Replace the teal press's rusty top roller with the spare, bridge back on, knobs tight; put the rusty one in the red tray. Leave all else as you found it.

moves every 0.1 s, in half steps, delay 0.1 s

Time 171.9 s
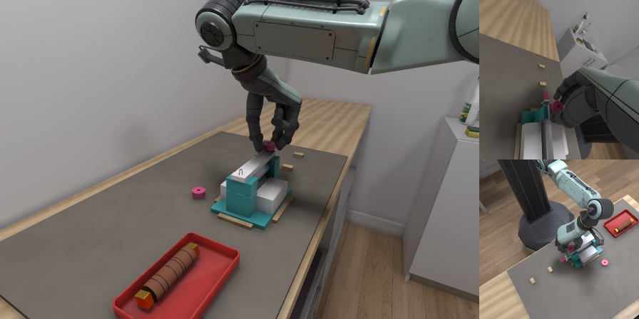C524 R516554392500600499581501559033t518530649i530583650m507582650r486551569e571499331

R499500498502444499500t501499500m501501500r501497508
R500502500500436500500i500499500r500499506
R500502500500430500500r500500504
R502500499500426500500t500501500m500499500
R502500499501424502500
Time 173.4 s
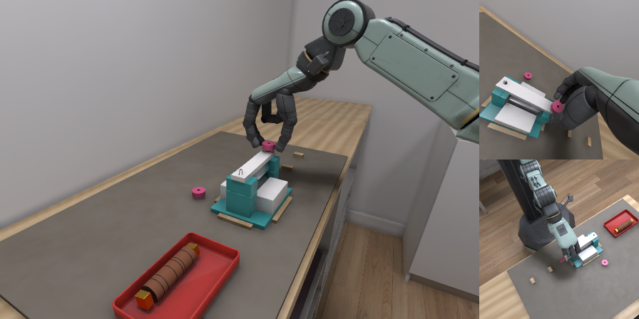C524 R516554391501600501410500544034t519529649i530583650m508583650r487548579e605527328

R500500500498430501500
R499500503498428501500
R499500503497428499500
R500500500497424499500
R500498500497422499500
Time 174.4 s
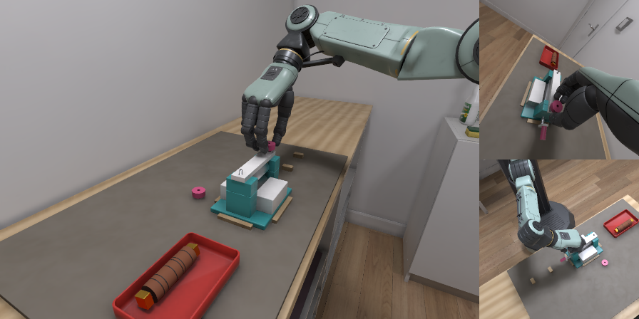C524 R516554391500600500437500422034t519529649i530583650m508583650r487548579e589499355

R500498500500458500500
R499500498499466498500
R499500498499472498500
R500498500500482500500
hold
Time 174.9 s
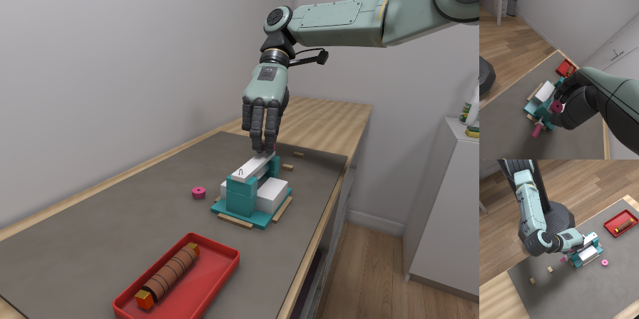C524 R516554391500600499463500407034t519529649i530583650m508583650r487548579e582484360

hold
hold
Rt500504500i500497500m500497500
R500502500t500505500i500496500m500495500
Rt500505500i500496500m500495500
R500500500500502500500t500500499i500496500m500495500
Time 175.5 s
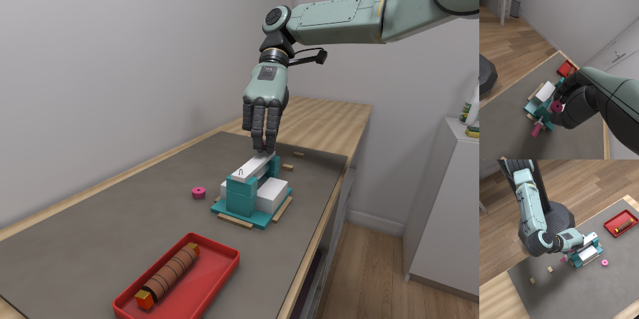C524 R516554391500600500464500407029t519532649i530580650m508580650r487548579e581481361

R500500500500506500500t500501500i500499500m500499500
R500500500500512500500t500505499m500499499
R500500500502524499500t501510498i500498499m500498498r500500497
R500500500500532500500t501507498i500498499m500498499
R501500497500536500500t501508498i500497499m500497499r500500496
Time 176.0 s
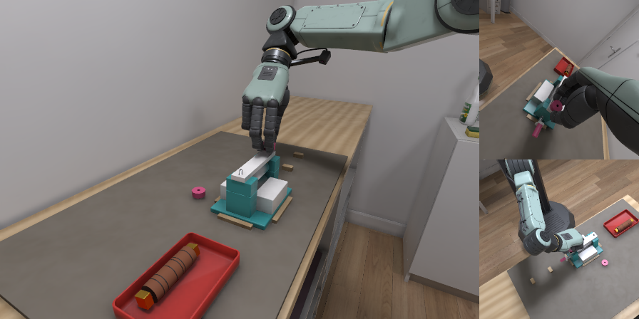C524 R516554392500600500454500411024t519534649i530578650m508577649r487548579e584489359

R499500498500544500500t502509498i499496499m500496499r500500497
R499500498500552500500t502511498m500495499r500500497
R499500498500558500500t503512497i499495499r500500497
R499500498501564502500t503514497r500501497
R499500498501572502500t503515496i499495499m499495498r500501497
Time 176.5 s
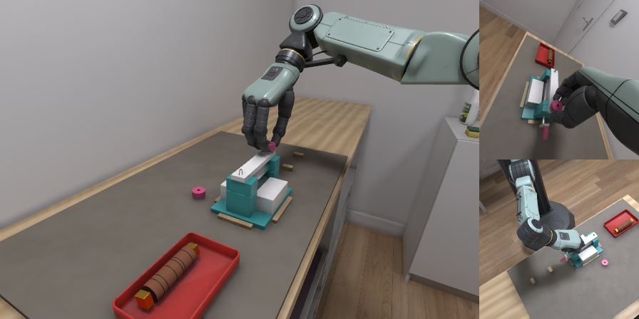C524 R516554392501600500420500440022t518535648i530577649m508575649r487549573e594507350

R499500498500576500500r500501497
R498500496500576500500r500501497
R497500497500576500500
R497500499502574499500
R497500499502572499500r500502499
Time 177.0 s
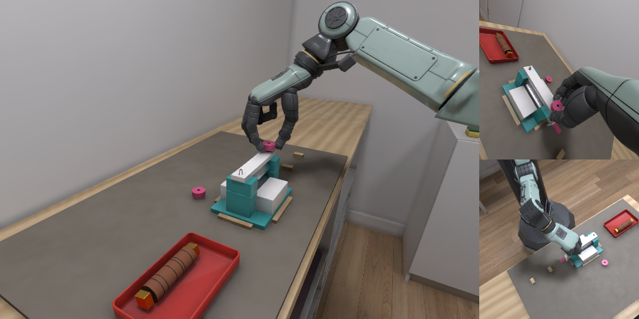C524 R517554391500600499400500508022t518535648i530577649m507575649r487550568e604523336

R497500499502570499500
R497500499502570499500
R496500500502570499500
R496500500502570499500
R496500500502570499500
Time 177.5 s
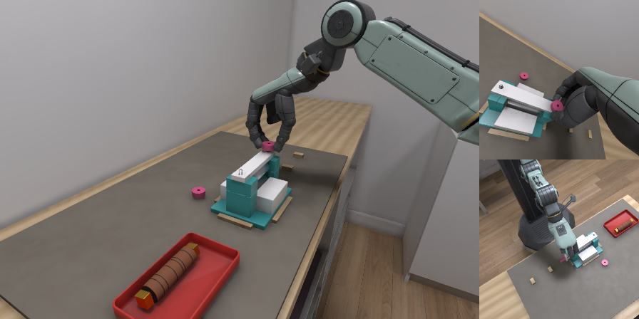C524 R517554391500600499433500574021t518535648i530577649m507575649r487552567e604528323

R496500502501570497500
R496500502501572497500
R496500502501574497500
R496500502501576497500
R496500502501578497500
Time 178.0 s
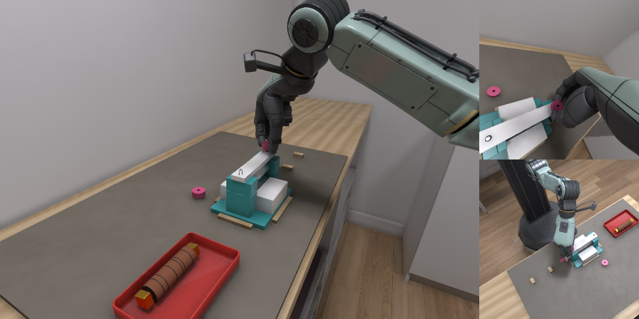C524 R517554391499600499488501599021t518536648i530577649m507575649r487552567e596525321

R496500502501580497500
R496500502499578498500t505514496i499494498
R499500503499574498500
R499500503499566498500
R499498503499560498500
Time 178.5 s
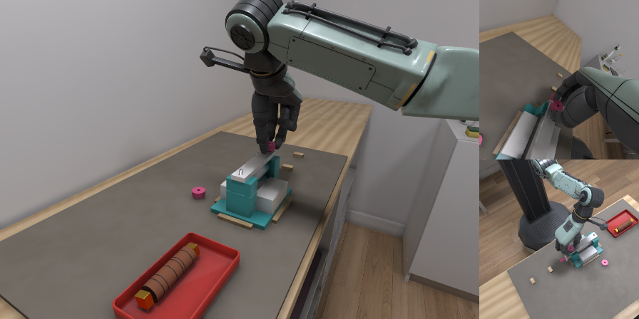C524 R516555391499600500559501581021t519536648i530576649m507575649r487552567e579510326

R499498503499556498500
R499500503499550498500
R499498503497542499500
R499498503497536499500
R499500503499526498500
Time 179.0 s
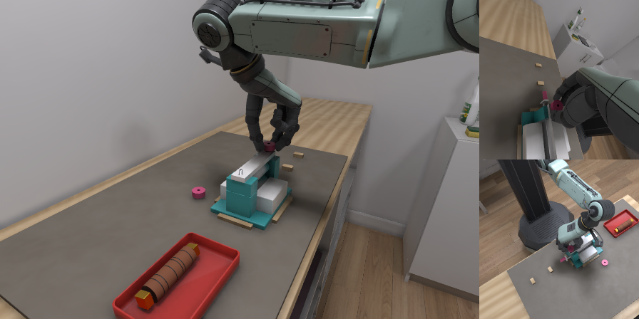C524 R516555391500600500591500542021t519536648i530577649m507575649r487552567e566490334

R501498502500518500500
R501498502498510501500
hold
hold
hold
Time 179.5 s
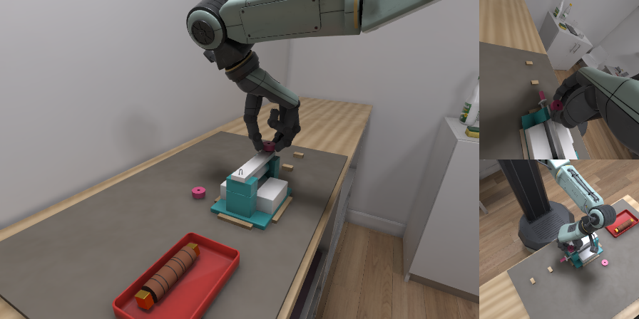C524 R516555391500600500596500528021t519536648i530577649m507575649r487552567e561478338

Rt502511498i500495499m500496499
R501498502500498500500t501504499i500498499m500498499
R501500502500490500500t500499500i499500500m500501500
R501500502500482500500i500501500
R501500502499476498500i500501500m500501500
R501500502499468498500t501500500i500501500m500501500
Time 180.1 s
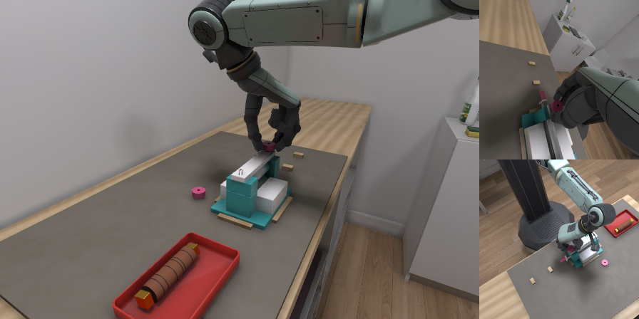C524 R516554391499600500593501536025t519534648i530579649m507577649r487552567e565488335

R500500500500462500500t500498500i500503500m500503500
R502500499502456499500t500497500i500502500m500503500
R502500499502450499500i500501500
R500500500500444500500m500502500r500498505
R500502500500436500500t500499500i500501500m501502500r500499506
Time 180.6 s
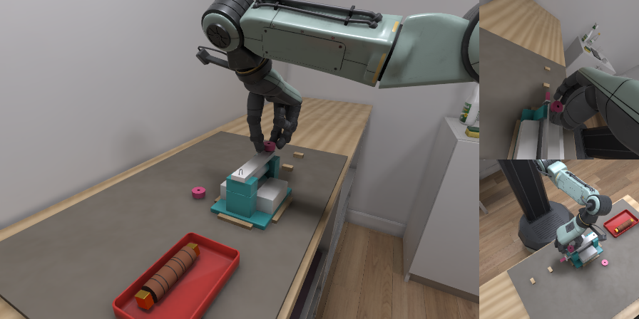C524 R516554391500600500574500567031t519531648i530581649m507580649r487552567e573503329

R500502500500430500500r500499506
R502500499501426502500r500499506
R502500499501424502500i501501500r500498505
R500502500500422500500r500498505
R500500500500422500500
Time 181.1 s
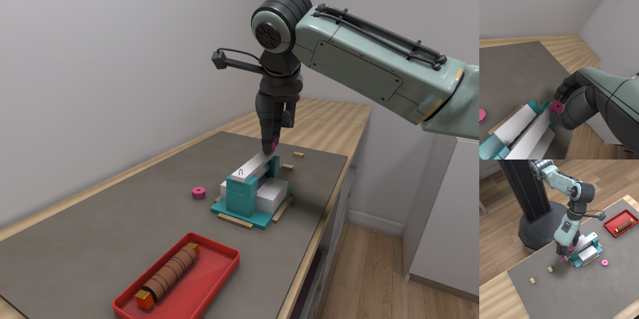C524 R516554391500600500515500599033t519530648i530582649m508582649r487549577e589520322

R500500500501426502500
R500502500501428502500
R500502500499430503500
R500500500498430501500
R498500501498430501500
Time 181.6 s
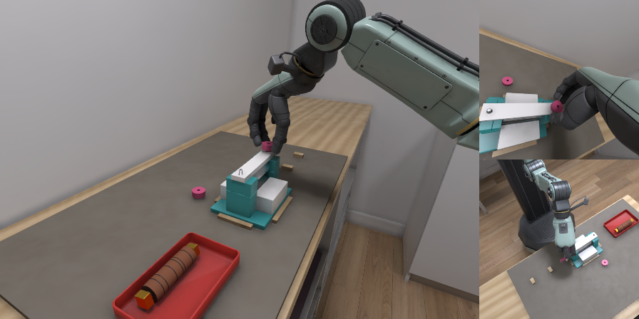C524 R516554391500600501446500584033t519530648i531582649m508582649r487548580e603528322

R498502501498430501500
R501500502498430501500
R501500502498430501500
R498500501498430501500
R498500501496428502500
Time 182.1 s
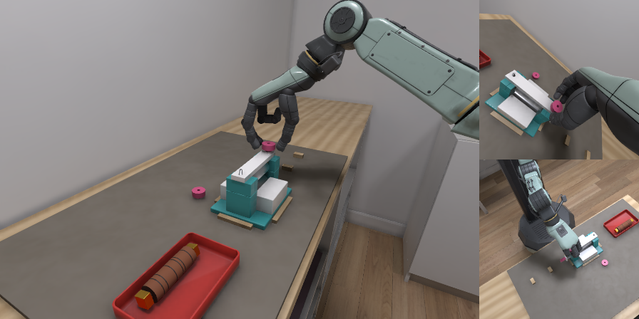C524 R516554391501600501405500531033t519530648i531582649m508582649r487548580e605526330

R500500500496426502500
R500500500497424499500
R501500502497424499500
R500498500497426499500
R500498500497432499500
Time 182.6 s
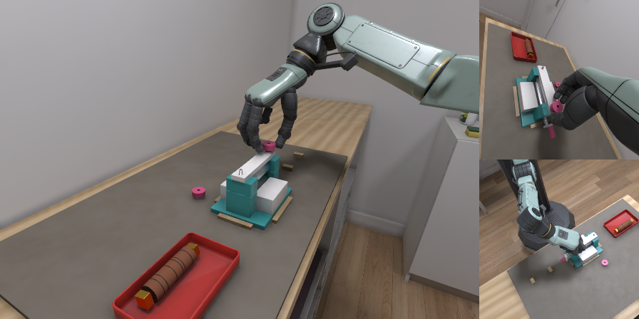C524 R516555391500600501411500455033t519530648i531582649m508582649r487548580e596511348

R500498500500438500500
R500498500500444500500
R500498500500450500500
R500498500500458500500
R500500500499466498500
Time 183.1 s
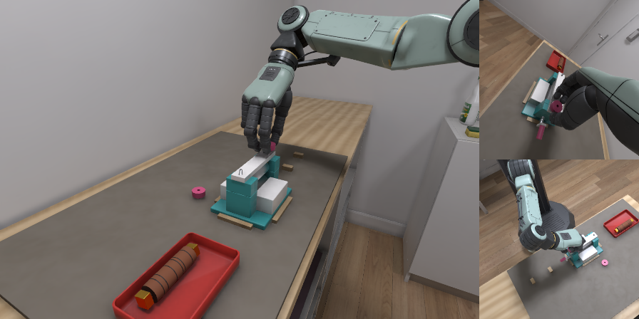C524 R516554391499600500448500414033t519530648i531582649m508582649r487548580e585492358

R500498500499472498500
R500498500500482500500
hold
hold
hold
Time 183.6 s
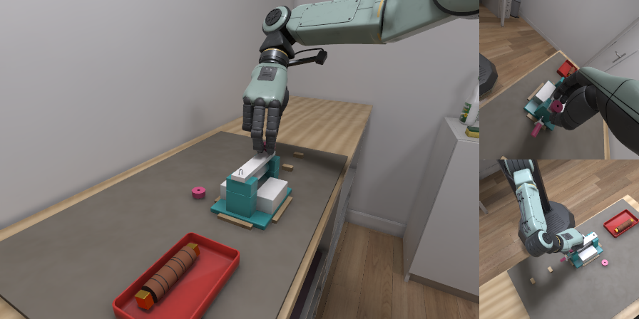C524 R516554391500600500464500407033t519530648i531582649m508582649r487548580e581482361

Rt500503500i500498500m500497500
Rt500504500i500496500m500496500
Rt500504500m500496500
R500500500500502500500t500504500i500496500m500496500
R500500500500506500500t500499500i500496500m500497500
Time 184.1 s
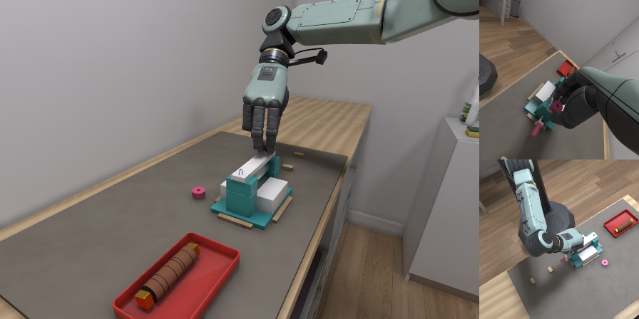C524 R516554392500600500464500407025t519534649i531578649m508578649r487548580e581482361

R499500498500512500500t500501500i500501500m500501500
R499502498500524500500t501506498i499500499m500499499r500500498
R500500500500532500500t501513497i499497499m500496498r500500496
R502500499500536500500t502515496i499494499m499494498
R499500498500544500500r500500496
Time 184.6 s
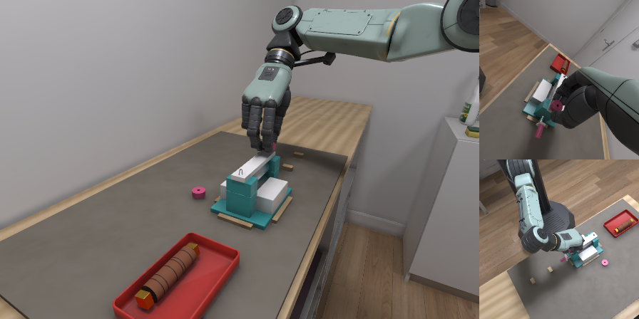C524 R516554392500600500446500416022t518536648i531578649m508576649r487548577e586493357

R499500498500552500500i499494499r500500497
R499500498500560500500t502514497m500495499r500500497
R499500498500566500500r500501497
R499500498501570502500r500501497
R499500498501576502500
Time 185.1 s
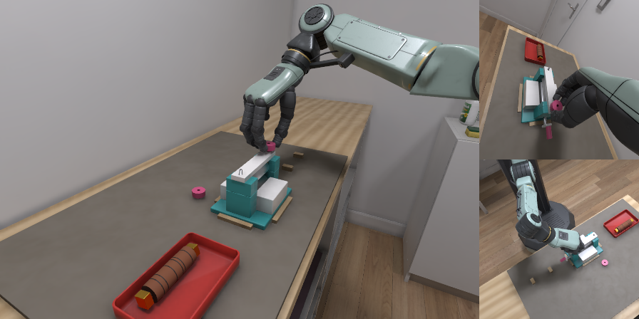C524 R517554392500600500407500464021t518536648i531577650m508575649r487549571e599515345

R499502498500576500500m500495498r500501497
R497502497502574499500
R497502497502574499500
R497500499500574500500t503514496r500502499
R497500499500572500500
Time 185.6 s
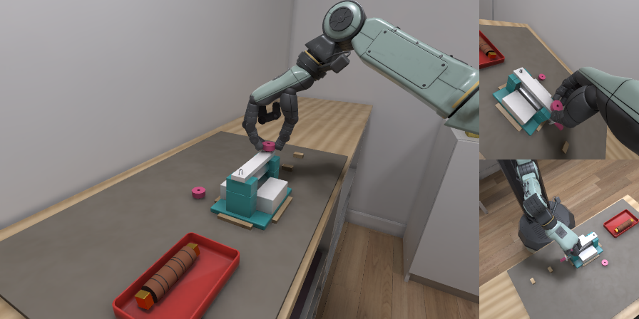C524 R517554391500600499406500535021t518536648i530576650m508575649r487551568e606526330

R497502499502570499500
R497502499502570499500
R497500499502570499500
R496500500501570497500
R496500500501570497500
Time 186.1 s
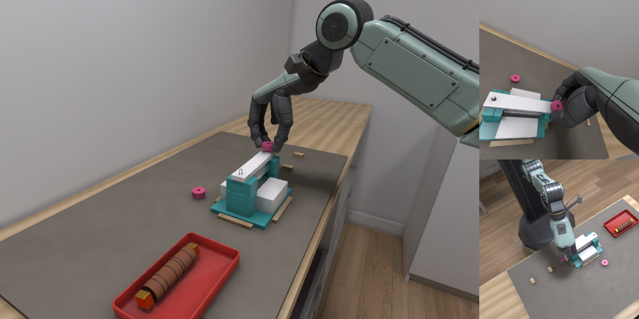C524 R517554391499600499449500586021t518536648i531577650m508576649r487552568e603528322

R496500500501574497500
R496500502501576497500
R496500502501576497500
R496500502501578497500
R496500502501580497500
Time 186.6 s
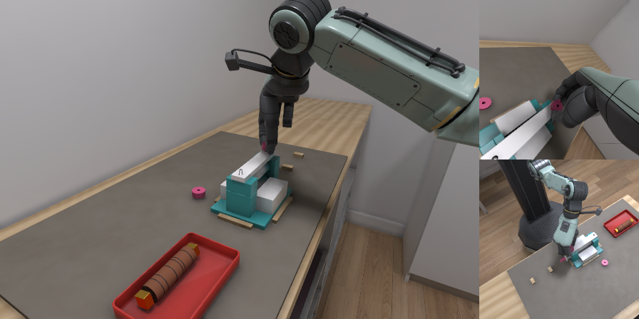C524 R517554391499600500512500599021t518536648i531577650m508576649r487552568e592522322

R496500502499578498500
R497500503499572498500
R499500503499566498500
R499500503499562498500
R499500503499554498500
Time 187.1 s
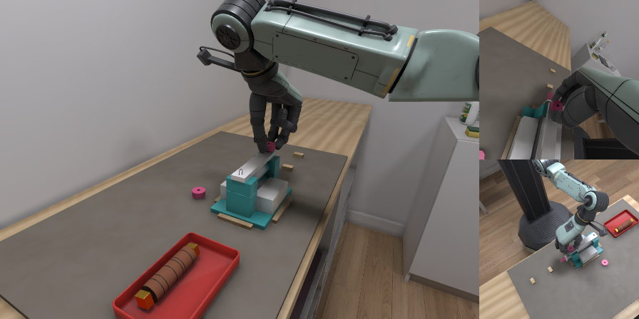C524 R516555391499600500577500564021t518536648i530577650m508576649r487552568e573502329

R499500503499548498500
R499500503499542498500
R499500503497534499500t505513497i499494498
R499500503498526501500
R501500502500520500500
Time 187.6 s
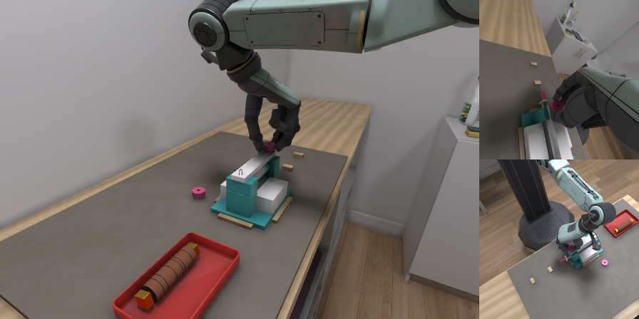C524 R516555391500600500595500532021t519536648i530577649m508576649r487552568e563482337

R501500502500512500500
hold
hold
Rt503512497
Rt501506498i500497499m500498499
R502500504499498498500t499500500i500501500m500501500
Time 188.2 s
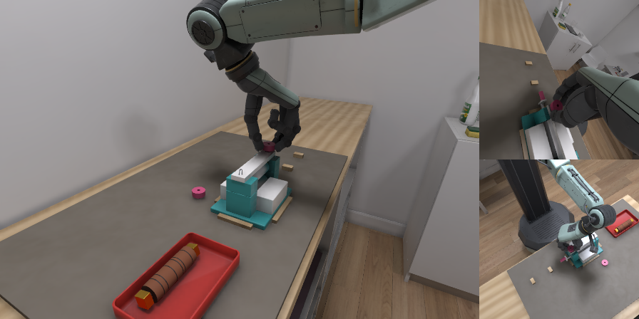C524 R516555391500600500596500527021t519536648i530577649m508576649r487552568e561477338

R500500504499490498500t500499500
R499500503500482500500i500501500m500501500
R502500499500480500500t501500500i500501500
R502500499500472500500t501499500i500502500m500501500
R500500500500464500500t500496500i500504500m500504500
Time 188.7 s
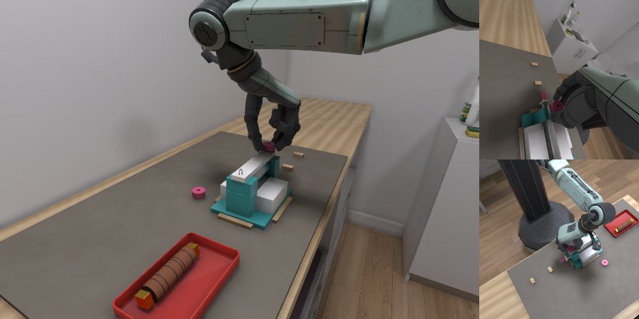C524 R516554392500600500590500543026t519534649i531579649m508578649r487552568e566490334

R502502499500456500500i500502500m500504500
R502500499500450500500r500500501
R501500497500444500500i500501500r500498505
R499500498500438500500m500501500r500497508
R500502500502432499500r500497508
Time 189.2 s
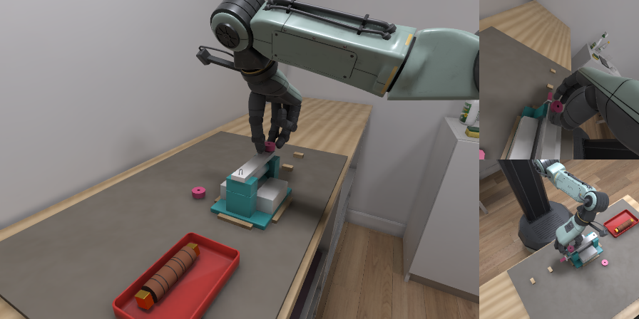C524 R516554391500600499563501577033t519530648i531582649m508582649r487551571e575506328

R500502500502426499500r500499506
R503502501500422500500r500500504
R501500502501420502500r500500502
R500500500501422502500
R500500500500424500500
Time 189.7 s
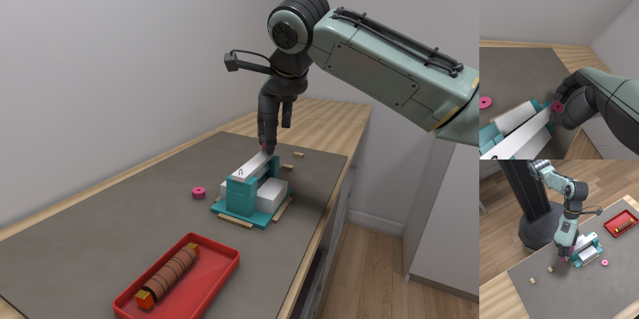C524 R516554391500600500488500599033t519530648i531582650m508583649r487549579e595524321

R500502500498426501500
R500502500499430503500
R500500500499430503500
R500500500498430501500
R500500500498430501500r500500501
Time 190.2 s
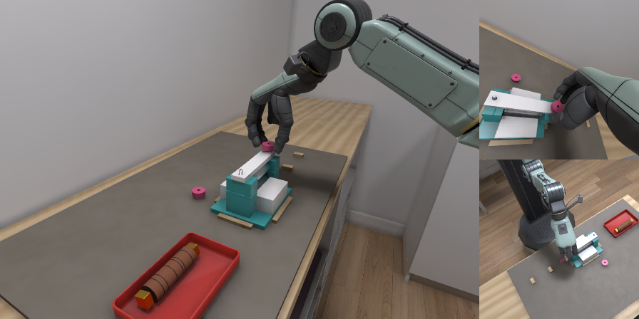C524 R517554391501600500427500568033t519530648i531582650m508583649r487549579e605528324

R499500503498430501500
R499502503498430501500
R500502500498430501500
R500500500498428501500
R500500500498426501500
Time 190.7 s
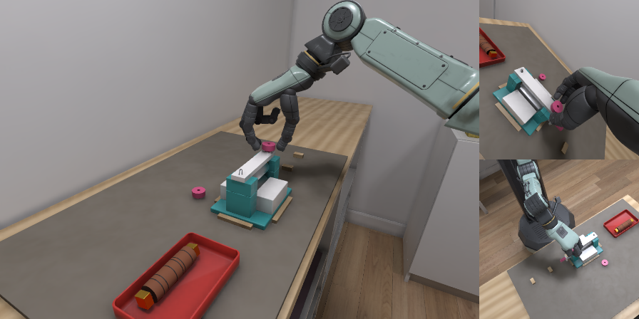C524 R516555391500600501400500506033t519530648i531582650m508583649r487549580e604523335

R498500501497424499500
R499500503497424499500
R500498500497424499500
R500498500497430499500
R500498500497438499500
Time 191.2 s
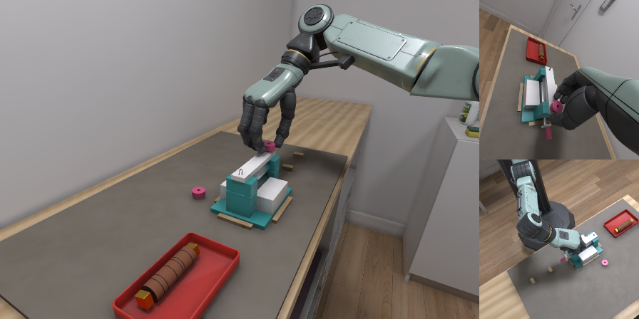C524 R516555391500600501421500439033t519530648i531582650m508583649r487549580e594508350

R500498500498444501500
R500498500500450500500
R500498500500458500500
R500498500500464500500
R500498500500472500500
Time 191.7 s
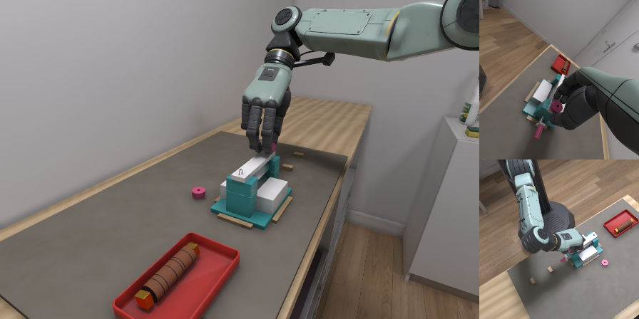C524 R516555391500600500453500412033t519530648i531582650m508583649r487549580e586492358

R500498500500480500500
R500500500
R500500500502498499500
hold
hold
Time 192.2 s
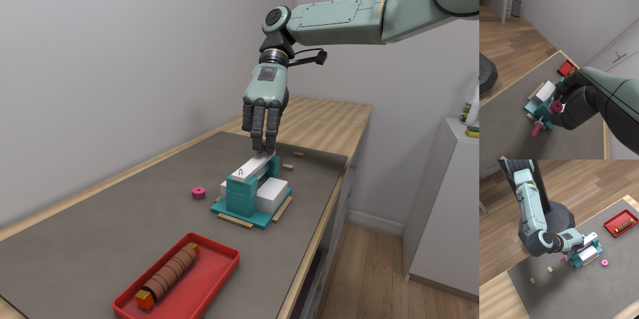C524 R516555391500600500465500406033t519530648i531582650m508583649r487549580e581482361

Rt501501500m500499500
Rt501505500i500496500m500496500
hold
R500500500500502500500t500504500m500496500
R500500500500506500500t500499500i500496500m500496500
R499500498500512500500t500502499i500501500m501500500
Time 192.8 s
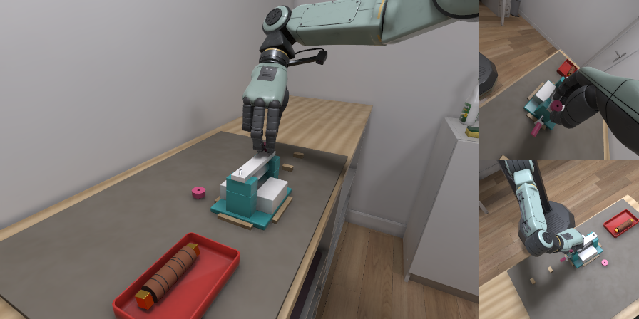C524 R516554392500600501464500407026t520534649i531579650m508578649r487549580e581482361

R499500498500524500500t501508498i499498499m500498499r500500497
R500500500498532501500t501514497i499496499m500496498r500500496
R502500499498536501500t501515496i499494499
R501500497500544500500m500495499r500500496
R498500496500552500500t503514496i499493498m500495498
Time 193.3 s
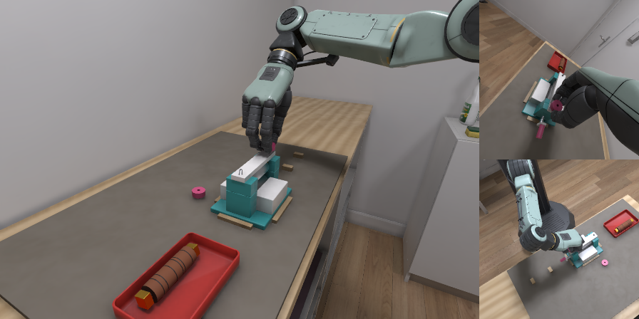C524 R517555392500600500440500420022t518536648i530577650m508576649r487549576e588496356

R498500496500558500500r500500497
R499500498500564500500r500501497
R499500498500570500500r500501497
R498500496500574500500
R497500497501576502500t504514497r500501497
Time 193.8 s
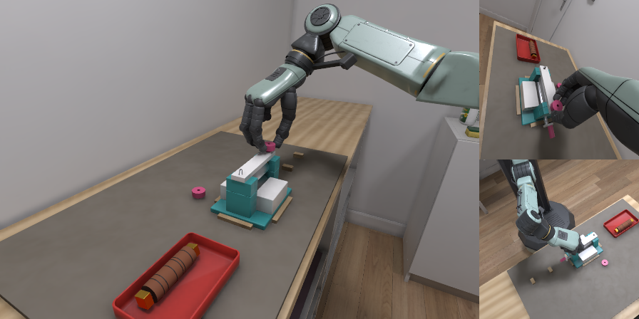C524 R517555392501600500403500476022t518536648i530577649m508576649r487550571e601518342

R497500499501576502500
R497500497502574499500
R497500497502572499500r500501498
R497500499500570500500
R497500499500570500500
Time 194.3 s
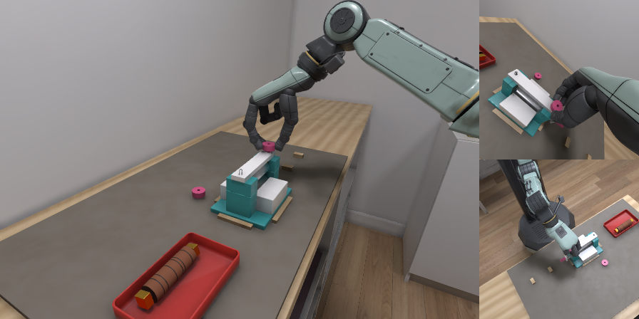C524 R517555391500600499411500545022t518536648i530577649m508576649r487551567e606527329

R496500500502570499500
R496500500502570499500
R496500500502570499500t505515496
R496500500502570499500
R496500500502574499500
